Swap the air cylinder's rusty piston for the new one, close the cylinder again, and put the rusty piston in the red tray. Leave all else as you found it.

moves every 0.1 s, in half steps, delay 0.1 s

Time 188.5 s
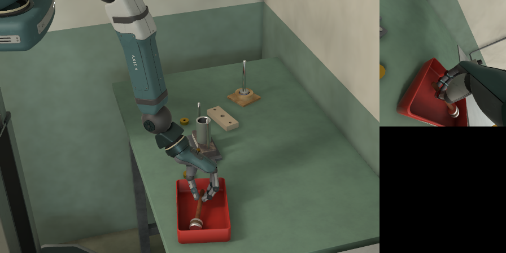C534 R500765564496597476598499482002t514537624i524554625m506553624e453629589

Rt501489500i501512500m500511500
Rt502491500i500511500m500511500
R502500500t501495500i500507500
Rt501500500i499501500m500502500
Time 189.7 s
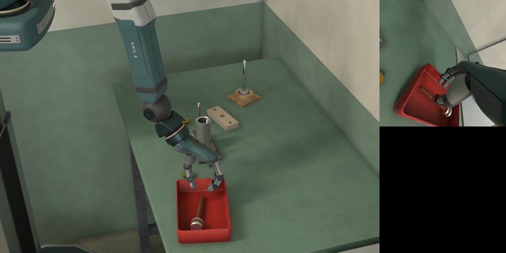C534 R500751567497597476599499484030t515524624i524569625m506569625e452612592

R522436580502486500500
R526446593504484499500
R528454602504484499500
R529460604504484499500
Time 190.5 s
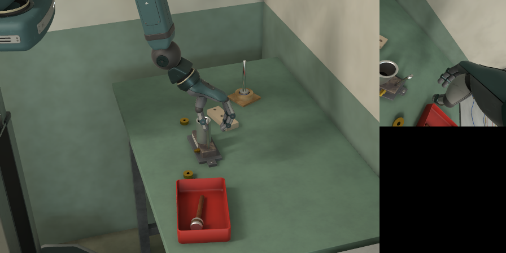C534 R511731605503598481600497505030t515524624i524569625m506569625e454595616

R530478610509488498500
R530480612509488498500
R530482612509488498500
R532484611509488498500
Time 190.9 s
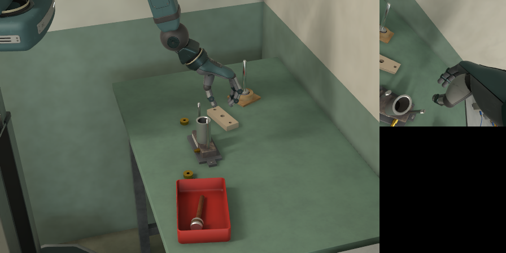C534 R517726627506599487599495513030t515524624i524569625m506569625e454593629

R530488610508490500500
R530490612510490500500
R530492612508490500500
R530494612508488500500
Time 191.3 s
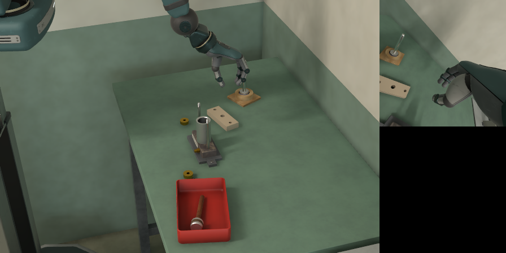C534 R524724650507600494598494521030t515524624i524569625m506569625e454594640

R530496612508488500500
R530498612506490499500
R530504610506490499500
R530506610506488499500
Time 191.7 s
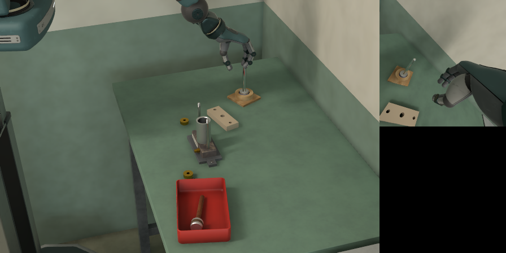C534 R529723670507600499596493527030t515524624i524569625m506569625e454597648

R529512608504488501500
R526514601502488500500
R522514582502490498500
R514512558502494498500
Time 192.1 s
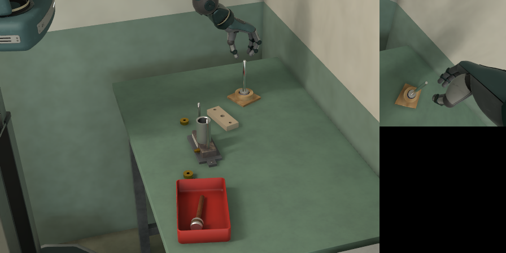C534 R535725692507600502593493535030t515524624i524569625m506569625e454606658

R508508532
hold
hold
hold
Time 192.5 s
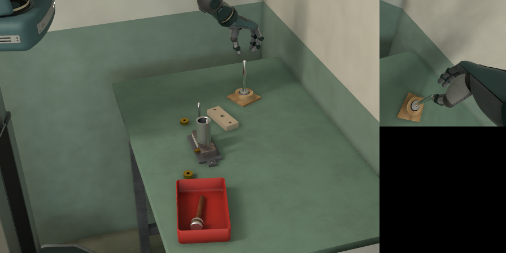C534 R538727700507600503592492538030t515524624i524569625m506569625e454611661

hold
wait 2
R495520493
R490540488
R492552490
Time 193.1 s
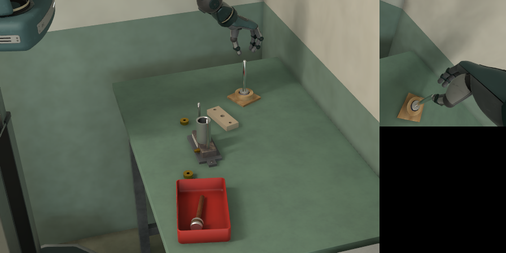C534 R537730699507600503592492538030t515524624i524569625m506569625e455614661

R497548495t500505500i500495500m500496500
R498542500
R500536500t500505500i500495500m500496500
R500522500t500502500i499499500m500499500
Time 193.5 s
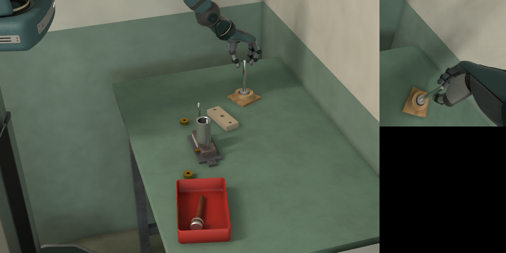C534 R536738698507600503592492537024t515528624i524566625m506567625e456620662

Rt500506498i499498499m500498499
Rt500501500i500499500m500499500
Rt500504499i500497500m500498500
Rt500501501i500497501m500497501
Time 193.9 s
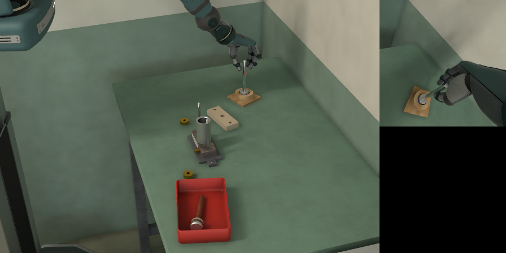C534 R536741698507600503592492537017t515532624i524563625m506564625e456622662

Rt500502500i500496500m500496500
Rt500502501i500495500m500495500
Rt500503501i500495500m500495500
Rt500503500i500495500m500495500
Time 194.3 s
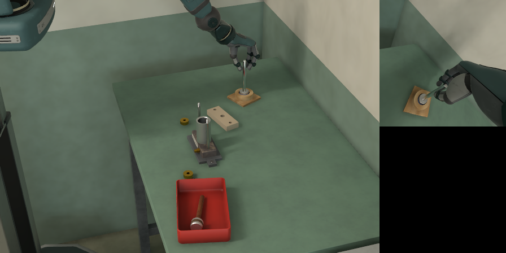C534 R536741698507600503592492537010t515534624i524558625m506560625e456622662

Rt500505500i500495500m500495500
Rt500501500m500495500
Rt500505499i500498499m500499499
Rt500510497i499497498m500498498
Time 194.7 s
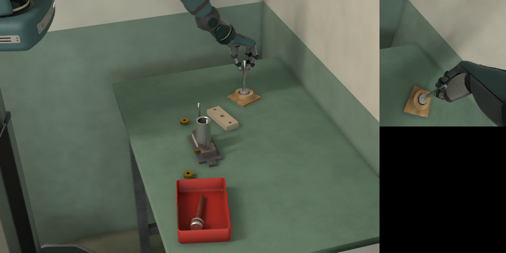C534 R536741698507600503592492537005t515535625i524554626m506555626e456622662

Rt501514495i499496498m500496497
hold
Ri498494498m499493497
Ri498493498
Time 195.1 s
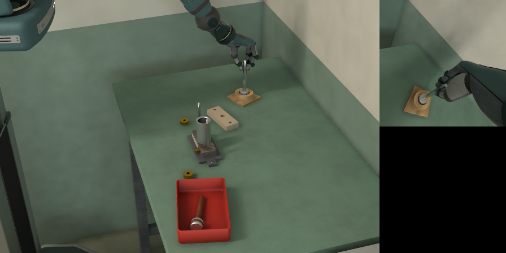C534 R536741698507600503592492537002t516538624i524555625m506557625e456622662

hold
R500496500
R500478500
R500456498
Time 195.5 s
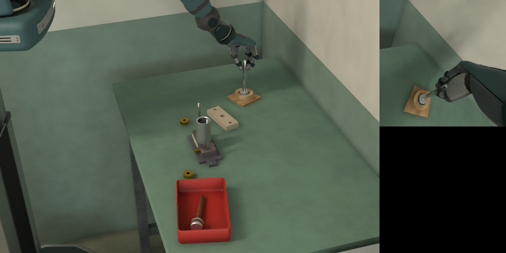C534 R536740698507600503592492538002t516538624i524554626m506556625e456621662

R497442493
R493436484500502500500
R485436466500504500500
R474438448500508500500
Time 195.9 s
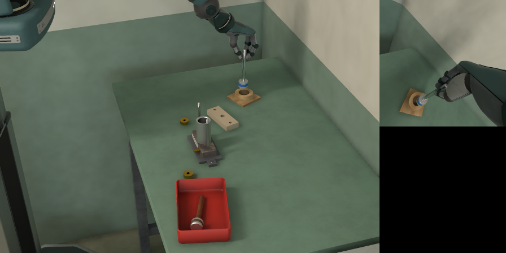C534 R535727695508600503593492536002t516538624i524554626m506556625e454608660

R464446427500510502500
R458450416500512502500
R456458409500512500500
R454464407500514500500
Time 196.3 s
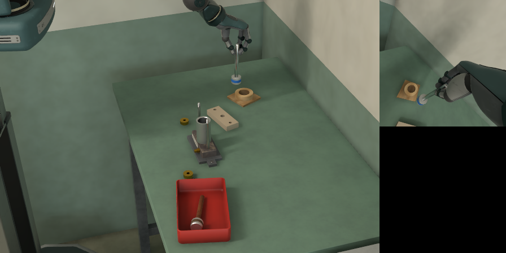C534 R526717679508600503595492529002t516538624i524554626m506556625e451593652

R453470404500514502500
R453472402500516502500
R453476400500516502500
R453480400500518502500
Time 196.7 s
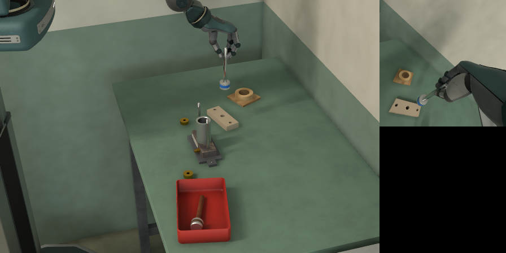C534 R518712662508600502598492519002t516538624i524554626m506556625e448584645

R453484400500518500500
R455486401498518500500
R456492405498518502500t500510497
R461498414500518502500
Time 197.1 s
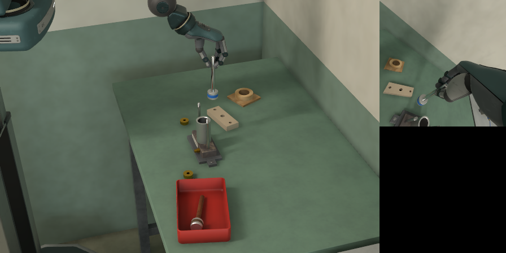C534 R508709642508600501599492507002t516538624i524554626m506556625e444577635

R468504430500516500500
R475512446500512500500
R485522466
R495526485
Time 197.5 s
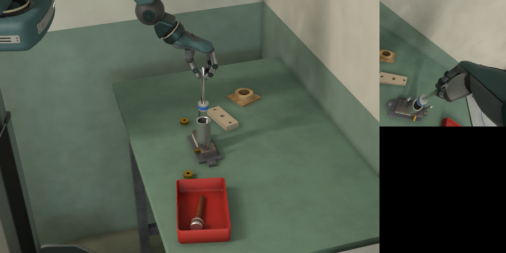C534 R502711629508600500600492496002t516538624i524554625m506556625e444576627

R499518494
R500506498500500500500
hold
hold
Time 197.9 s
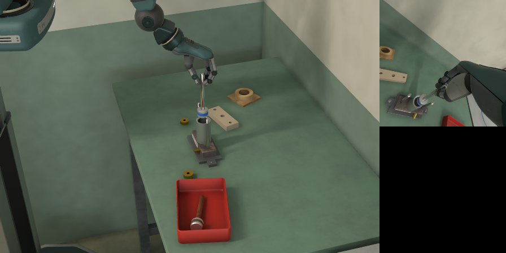C534 R502714628508600500600492496002t516538624i524554625m506556625e445578627

hold
hold
hold
hold
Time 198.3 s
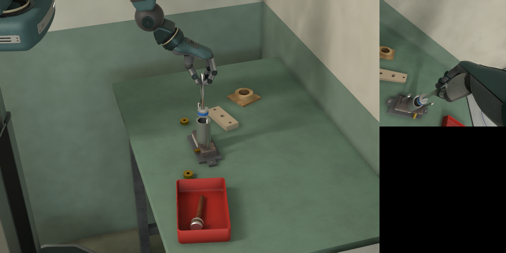C534 R502714628508600500600492496002t516538624i524554625m506556625e445578627

R500504502
R501512504
R501516504
R500514502
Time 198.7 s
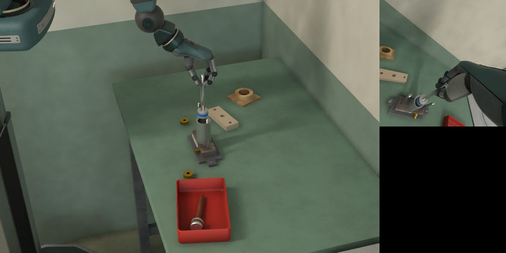C534 R502716629508600500600492496002t516538624i524554625m506556625e447580627

R498514500
R498512500
R500512500
R500512500
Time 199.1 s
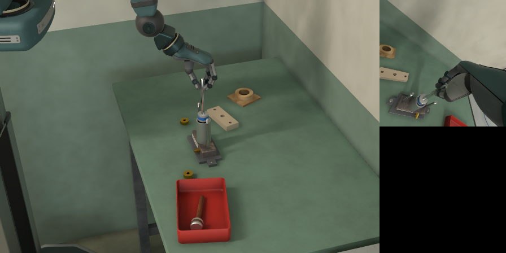C534 R502718629508600500600492496002t516538624i524554625m506556625e448582627

Rt499511496
hold
hold
hold
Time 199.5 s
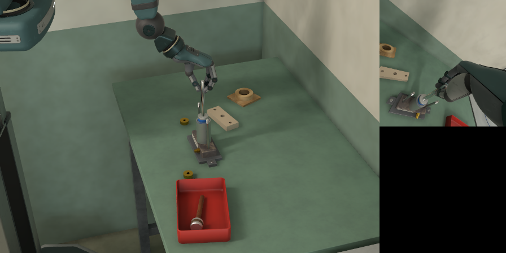C534 R502719629508600500600492496002t515538624i524553625m506556625e449583627

R500520500
R500542498
R498556498
R498556498
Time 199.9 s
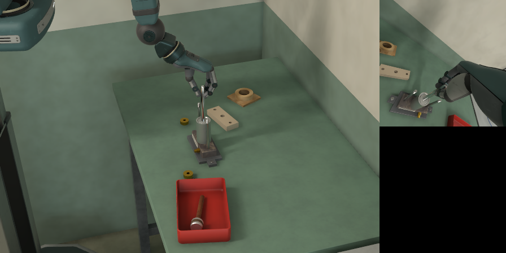C534 R502726629508600500600492496002t515538624i524553625m506556625e452590627

R498550500
R498542500t500508497i499496498m500495498
R498524500t500503499i500499499m500498499
Rt500499500i500501500m500501500
